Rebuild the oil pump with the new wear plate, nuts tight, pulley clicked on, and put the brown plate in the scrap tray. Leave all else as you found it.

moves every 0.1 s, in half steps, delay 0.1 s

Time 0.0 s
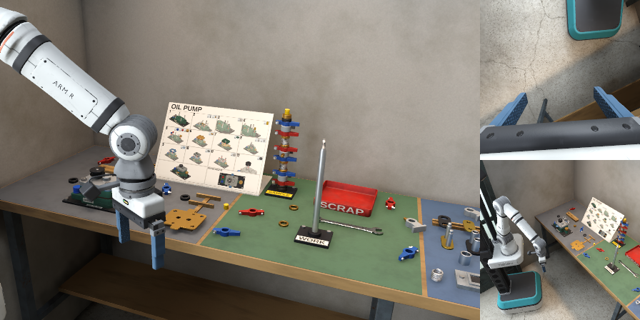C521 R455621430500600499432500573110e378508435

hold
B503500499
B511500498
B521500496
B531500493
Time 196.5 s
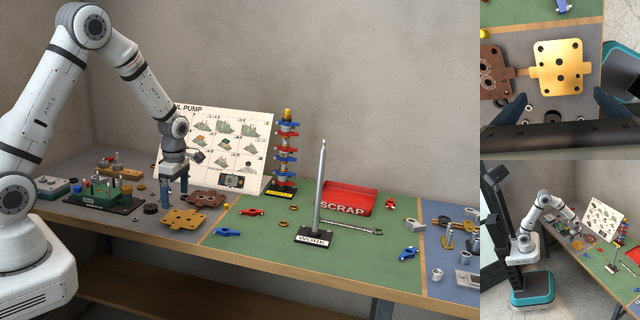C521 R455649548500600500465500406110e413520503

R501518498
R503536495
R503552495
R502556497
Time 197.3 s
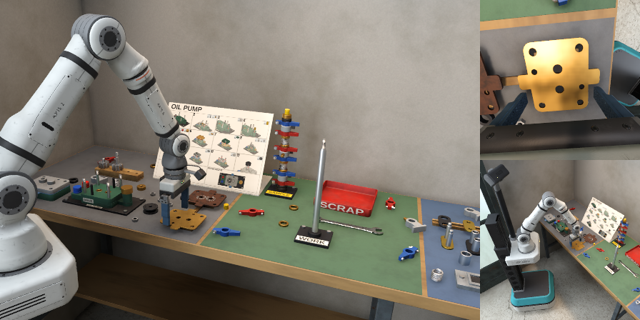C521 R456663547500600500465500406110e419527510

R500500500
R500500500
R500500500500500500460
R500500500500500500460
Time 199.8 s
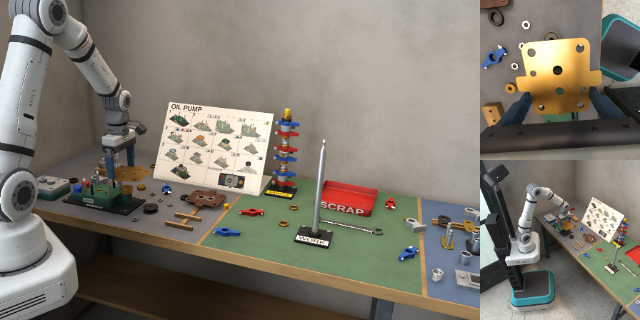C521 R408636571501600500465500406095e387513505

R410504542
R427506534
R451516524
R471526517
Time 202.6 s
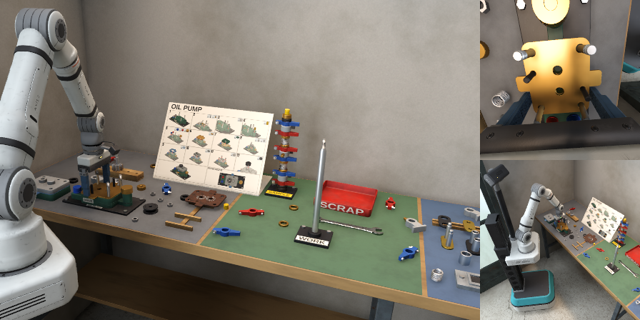C521 R386657582500600500466500406095e380524524

hold
hold
hold
hold
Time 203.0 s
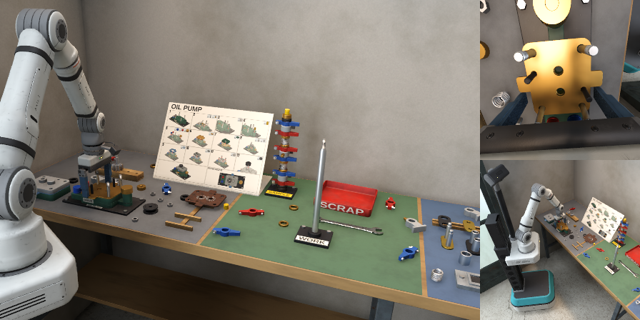C521 R386658582500600500466500406110e380525525

hold
R498490499
R498474499
R498454499
R500438500
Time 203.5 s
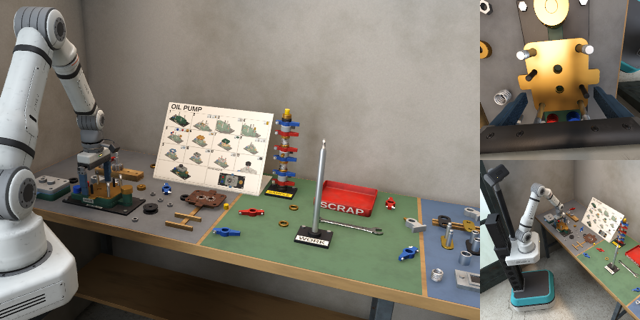C521 R386654582500600500466500406110e380524523

R501436498
R501444498
R500462500
R500482500
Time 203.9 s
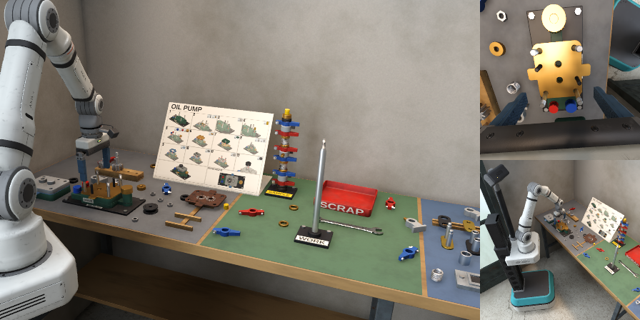C521 R386642582500600500466500406110e379518516

hold
hold
R495500521500500500460
R490500546500500500460
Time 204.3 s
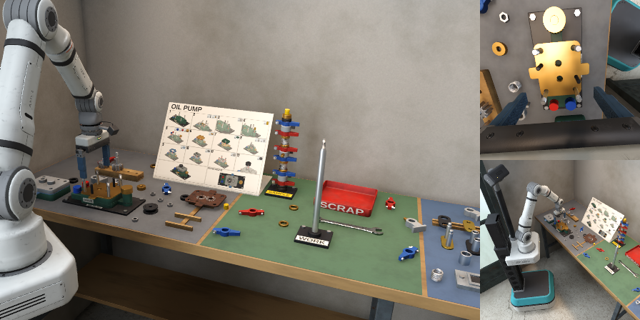C521 R386641582500600500466500406110e379517514

R484502575500500500460
R481502594500500500460
R480502606500500500460
R478502612500500500460
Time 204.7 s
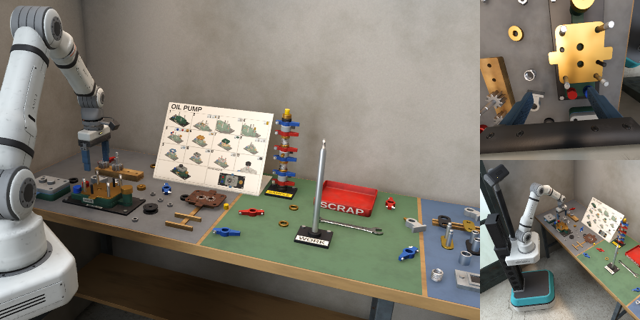C521 R383641598500600500466500406085e378523523

R477502613502500501460
R478502612502500501460
R478502612502500501462
R478502609
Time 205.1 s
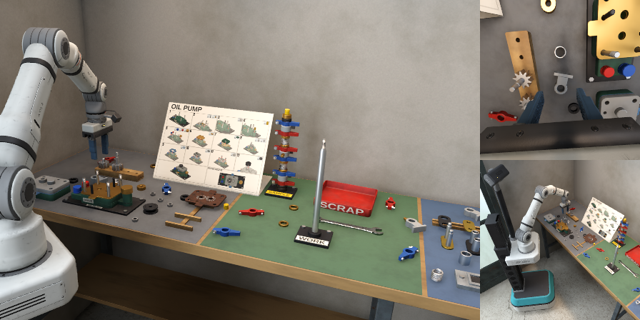C521 R378642621500600499466499406049e376537537

R481502594
R486504576
R491514552
R493524531
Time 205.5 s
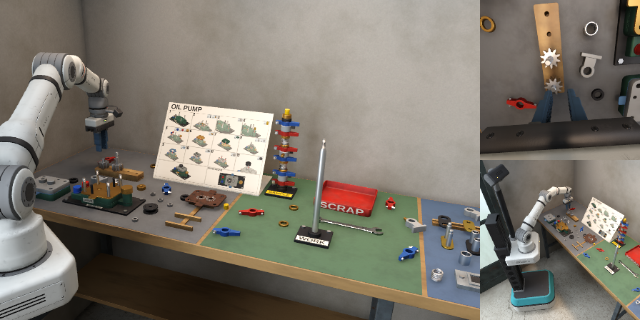C521 R375643639500600500466500406025e374554550

R497520515
hold
hold
hold
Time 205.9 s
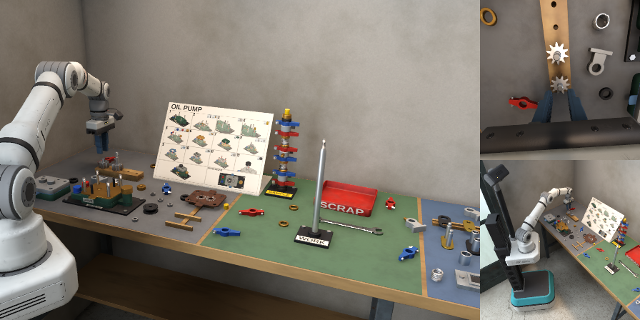C521 R374647642500600500466500406025e374560553

hold
R500512500
R500524500
R500534500
R500534500
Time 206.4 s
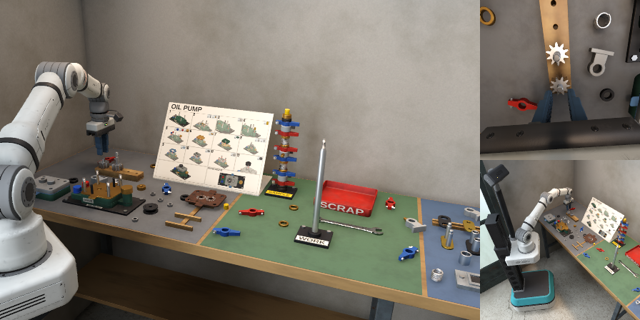C521 R374649642500600500466500406025e374561553

R500530500
R500526500
R500514500
hold
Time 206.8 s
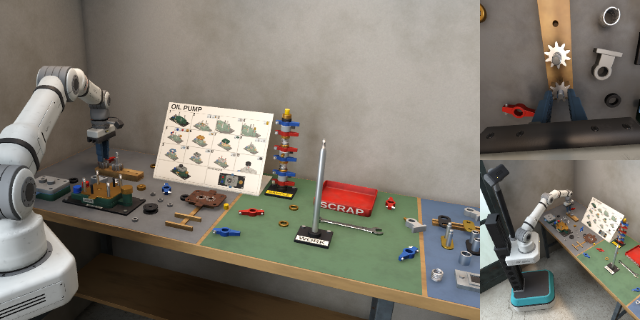C521 R374655642500600500466500406025e374563555

hold
hold
R500500500500502500476
hold
hold
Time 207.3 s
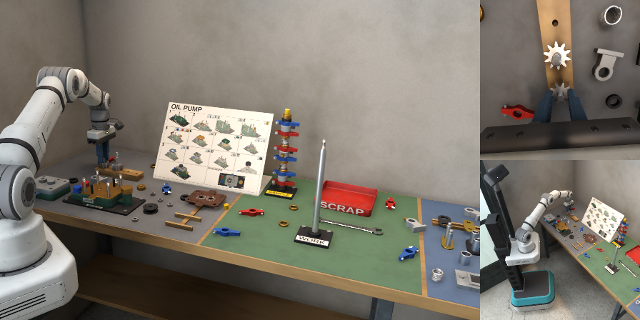C521 R374656642500600500465500406023e374564555

hold
hold
hold
R500488500
R500468500
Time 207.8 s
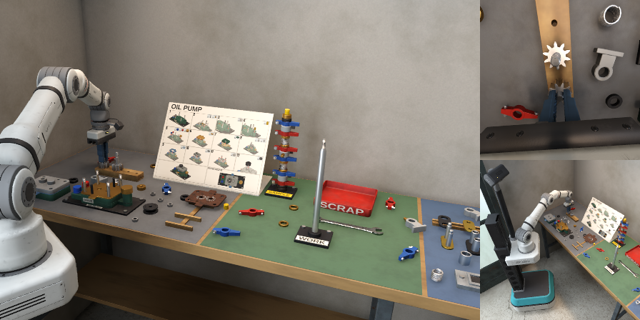C521 R374656642500600500465500406011e374564555

R498444499
R500424497
R502420490
R508424479
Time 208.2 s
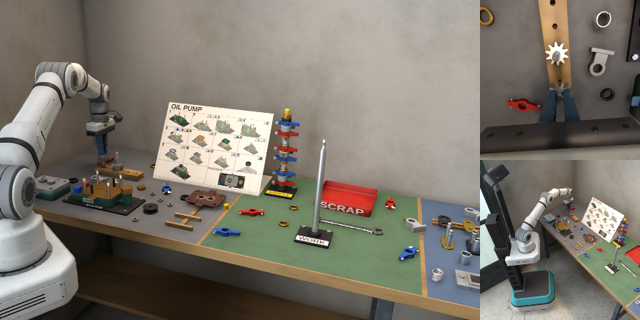C521 R374646642500600500465500406011e374559553

R515444457
R521464434
R528480415
R533484404
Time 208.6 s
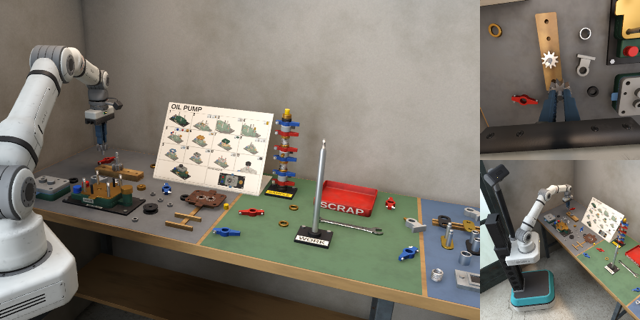C521 R377635634500600500465500406011e375546545

R535486398498498499500
R534486395
R536488393
R536488393
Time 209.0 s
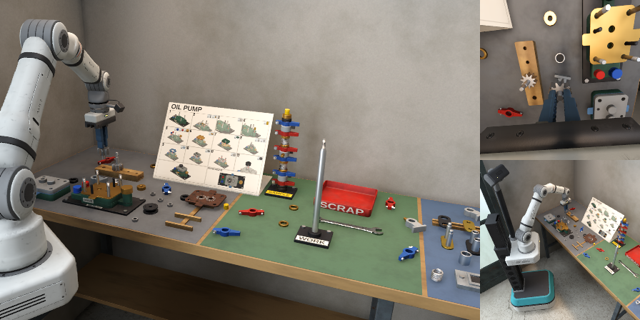C521 R384632613500600500466500406011e378529530

R536488396
R535486398
R532488405
R526488421
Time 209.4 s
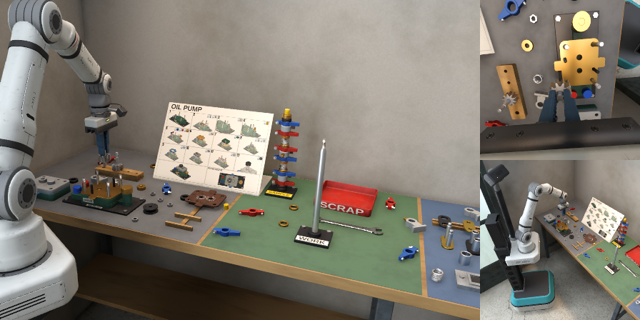C521 R391630592500600500466500406011e381518515

R518498442
R511510464
R507530483
R503548495
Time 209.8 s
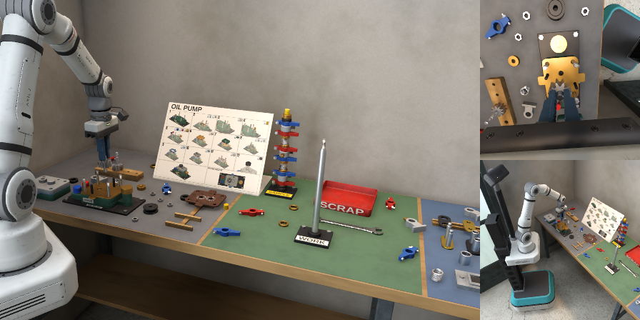C521 R395629579500600500466500406011e382513506

R501558498
R500554500
R500538500
R500518500
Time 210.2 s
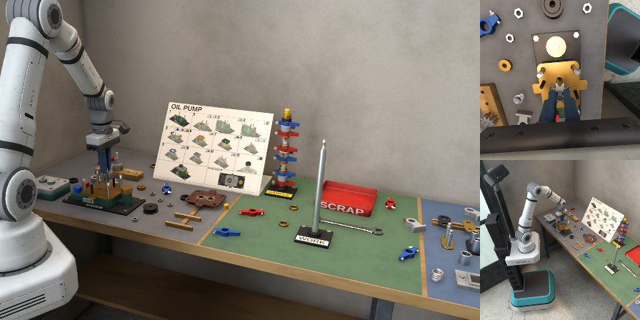C521 R396640578500600500466500406011e383516512

hold
hold
hold
R500502500500496500500
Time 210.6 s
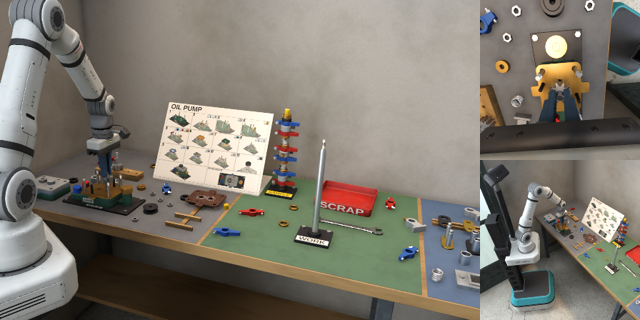C521 R396643578500600500466500406011e384517513

R500504500500492500500
R500510500500490500500
R499514502
R500520500
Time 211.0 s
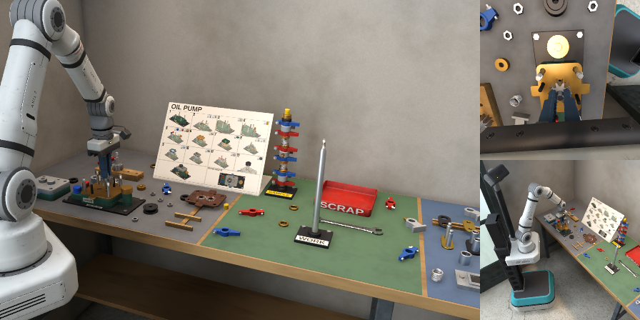C521 R396644578500600500470500404011e384518514

R500522500
R500524500
R500522500
R500514500
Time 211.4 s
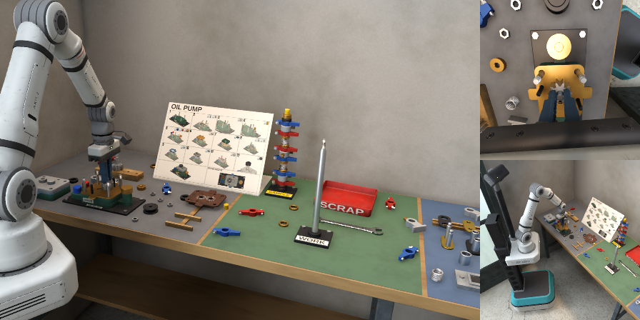C521 R396648578500600500471500404011e384520517

hold
hold
R500504500500498500513
hold
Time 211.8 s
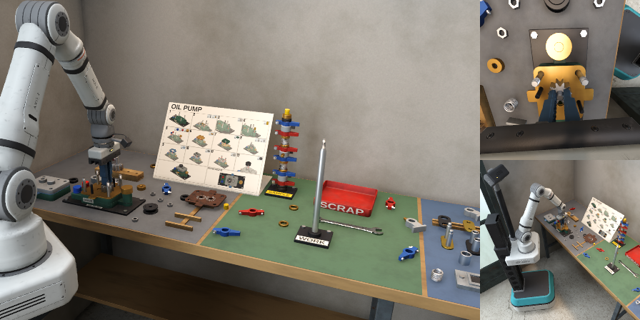C521 R396650578500600500471500404011e384520518

hold
hold
R500488500
R500470500
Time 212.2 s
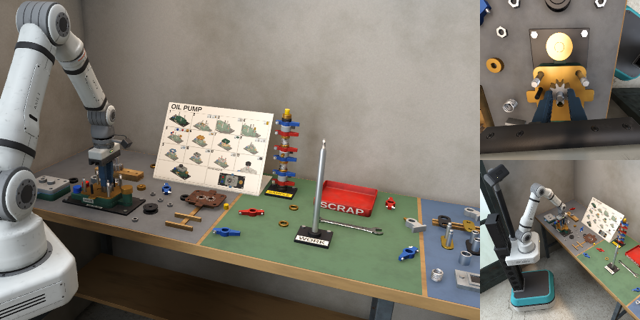C521 R396651578500600500472500404024e385520518

R499456502
R498454506
R498466520500502500500
R495482538
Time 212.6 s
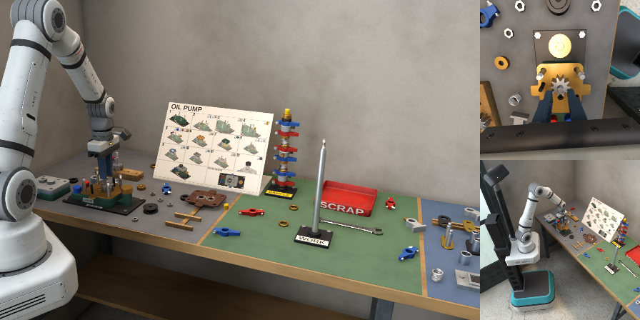C521 R395643579500600500472500404024e384517514

R492492560500502500500
R489494582500502500500
R487494598500504500500
R487494606500504500500
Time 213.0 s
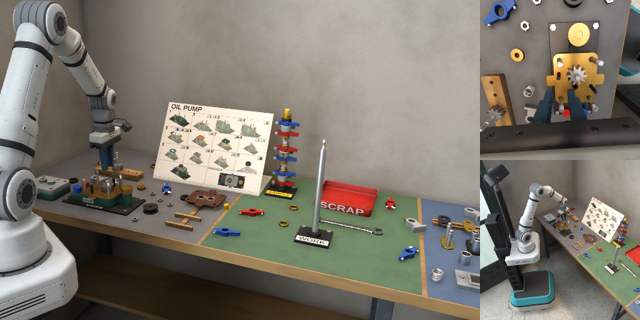C521 R394640590500600500471500404024e383521519

R487494606500504500500
R487494606
R487494606502504501500
R488494604
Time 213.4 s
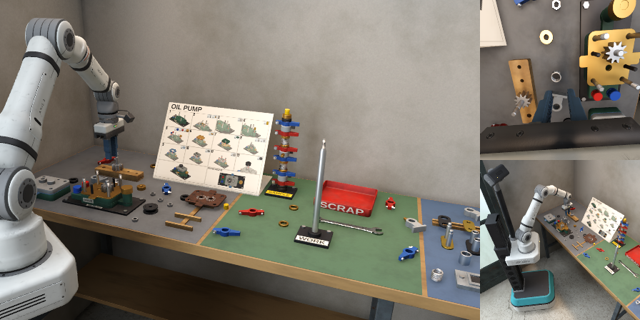C521 R392639612500600499468499405024e382532533

R488494594502504501500
R489496578
R493504556501502498500
R496518537
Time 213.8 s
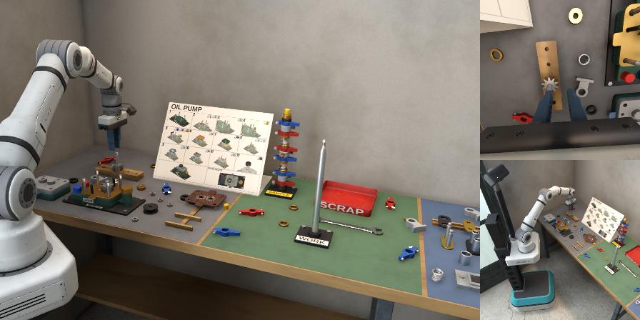C521 R389638631500600499465499406024e381546545

R498522520
hold
hold
hold
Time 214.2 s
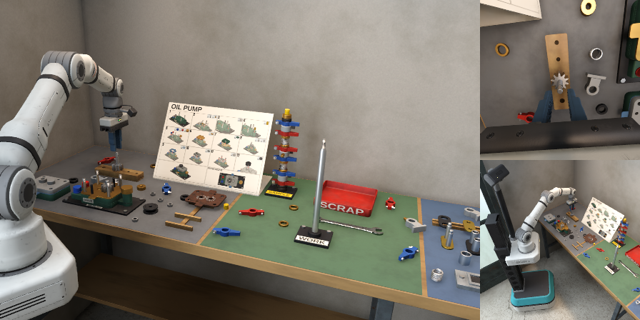C521 R389642637501600500465500406024e381552549

hold
R500516500
R500532500
R500542500
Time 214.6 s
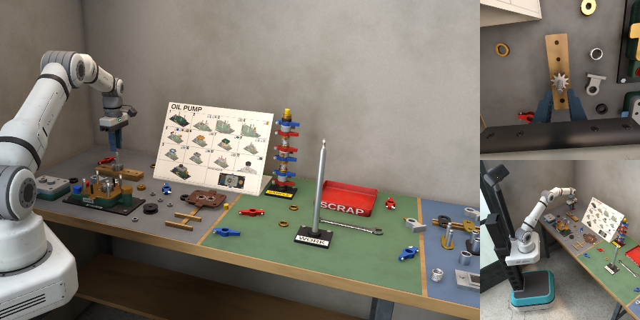C521 R389642637500600500465500406024e381552549

R502542501
R500538500
R500530500
R500516500
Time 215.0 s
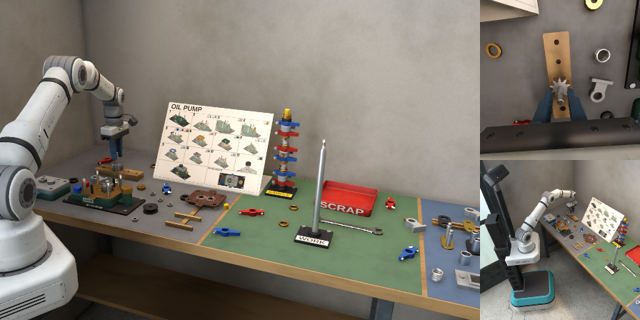C521 R389651637500600500465500406024e381556551

hold
hold
hold
R498500499500500500476
hold
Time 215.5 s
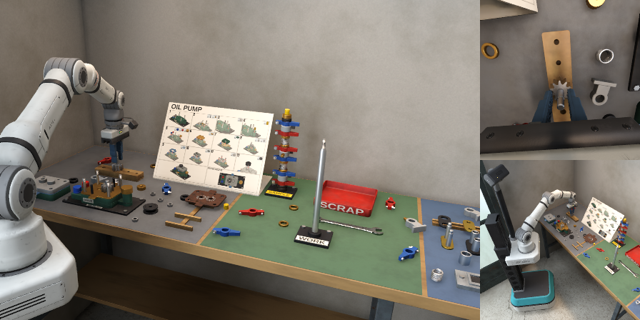C521 R389653637500600500465500406024e381557551

hold
hold
hold
hold
R501488498
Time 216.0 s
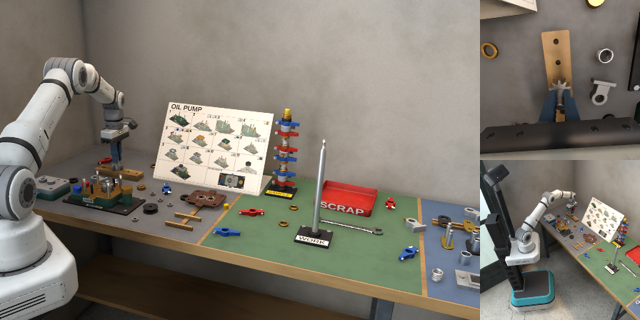C521 R389653637500600500465500406011e381557551

R501468498
R500446500
R501430498
R501426488
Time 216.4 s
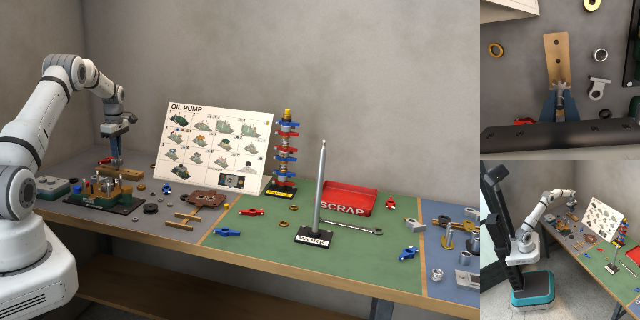C521 R389646637500600500465500406011e381554550

R499432473
R498448450
R498468430
R499478411
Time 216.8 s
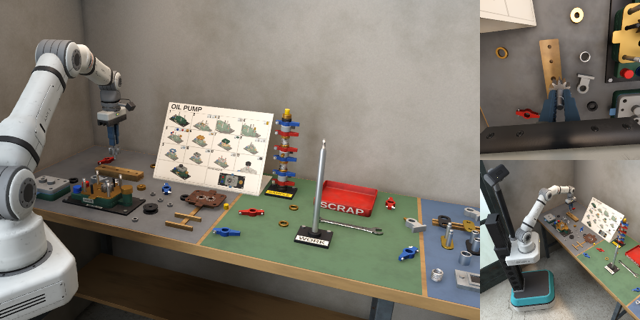C521 R389634630500600500465500406011e381544543

R498480398
R498480391
R496480390499502502500
R498480391
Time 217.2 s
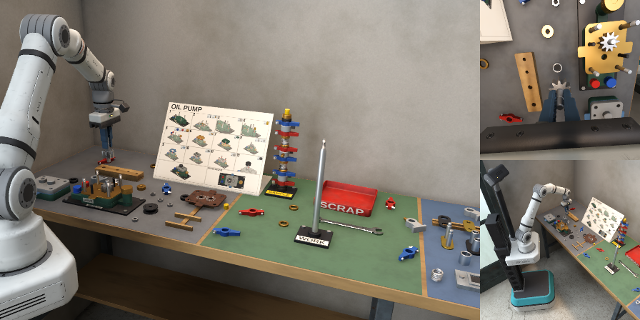C521 R388630609500600500465501406011e380528529

R497480393
R497482403
R498484418
R500494441
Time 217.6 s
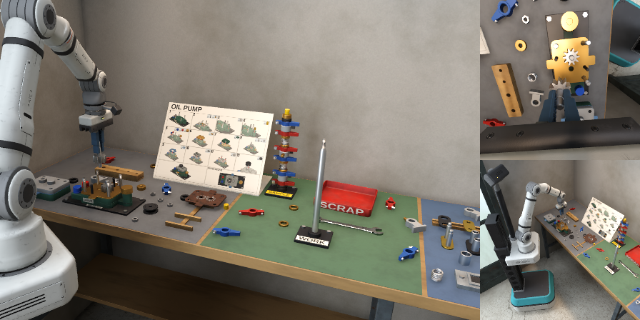C521 R387627588500600500464500407011e380516512

R501508464
R499528484
R501548496
R500558500
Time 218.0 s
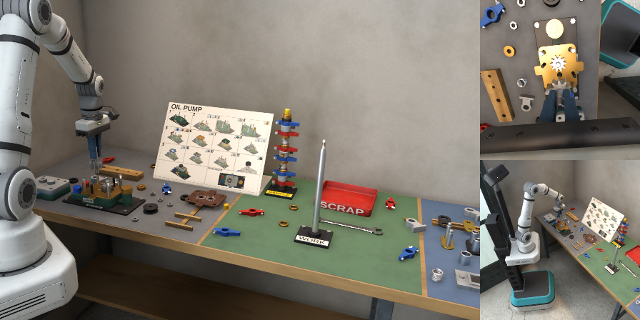C521 R387630581500600500464500407011e379513507

R500554500
R500538500
R500518500
hold
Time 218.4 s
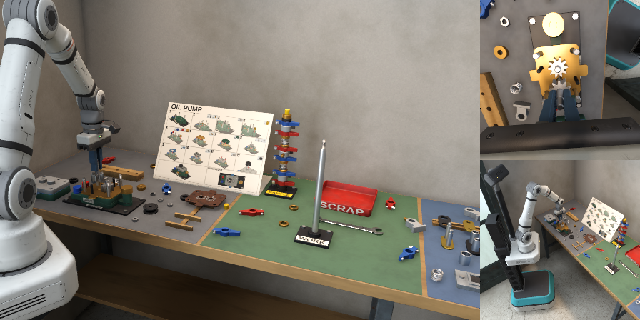C521 R387640581500600500464500407011e380517513

hold
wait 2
R500508500501498498500
R500518500
R500524500
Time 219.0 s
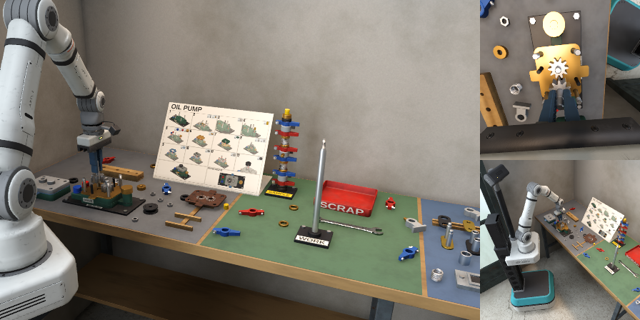C521 R387641581500600500465500406011e380517514

R500524500
R500524500
R500522500
hold
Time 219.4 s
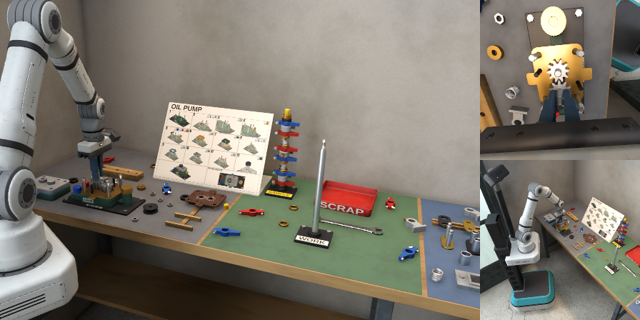C521 R387647581500600500465500406011e380519517

R500504500
hold
hold
R500500500500500500540
R500498500500500500540
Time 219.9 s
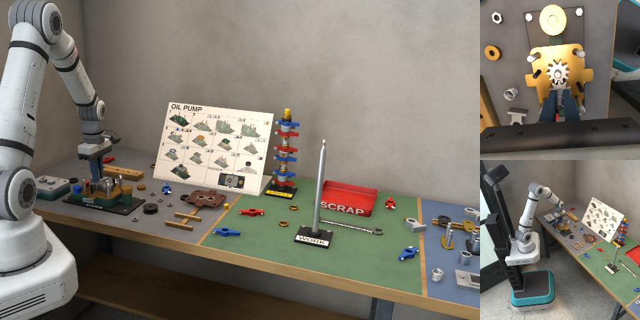C521 R387648581500600500465500406011e380520518

R500496500500500500540
R500492500500500500540
R500478500500500500540
R500462500500500500540
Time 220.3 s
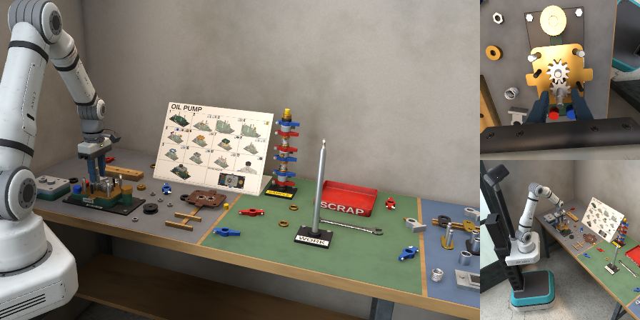C521 R387647581500600500465500406041e380520518

R501446498500500500540
R498440499500500500540
R489452502500500500540
R475470504500500500538
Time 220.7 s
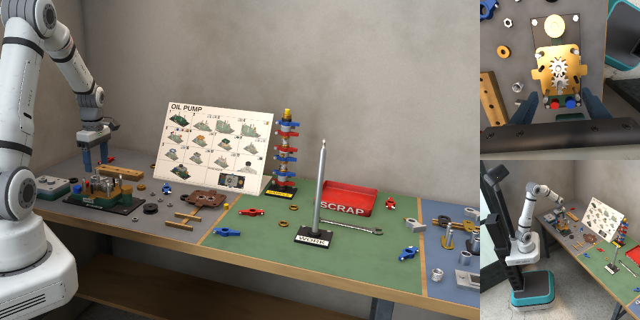C521 R387636581500600500465500406077e380516512

R455492512
R433508519
R412520524
R397522528
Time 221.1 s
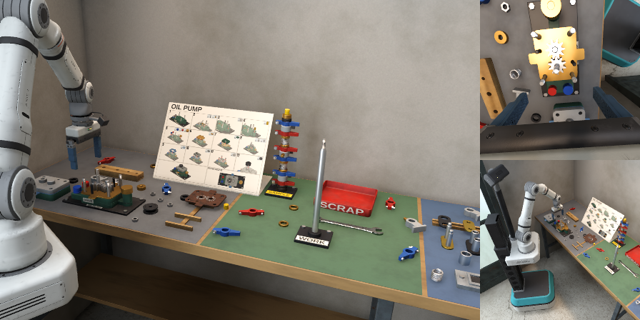C521 R377635584501600500465500406110e376516511

R390524528
R390524528
R392524529
R395522529
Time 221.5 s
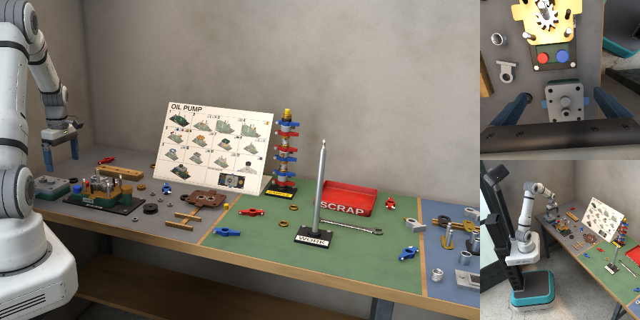C521 R354640590501600500465500406110e366520518

R405522524
R422520521
R448526515
R471530509
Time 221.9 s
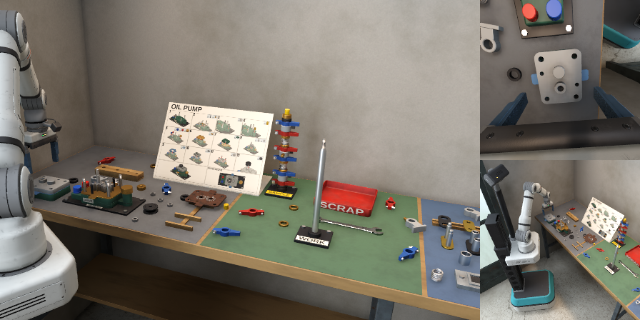C521 R336645595501600500465500406110e357526524

R488522504
hold
hold
R501500498
R501504498
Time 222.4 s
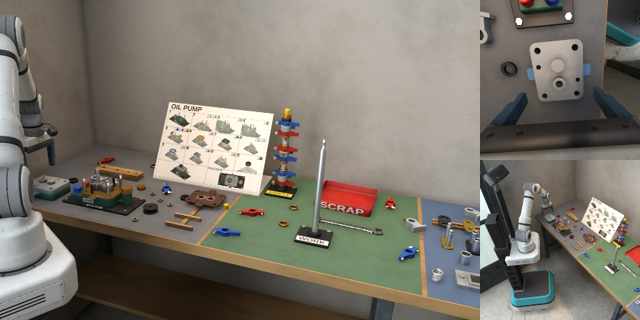C521 R334648596501600500465501406110e354529527

R500514500
R502528501499500502500
R502542501
R502550501
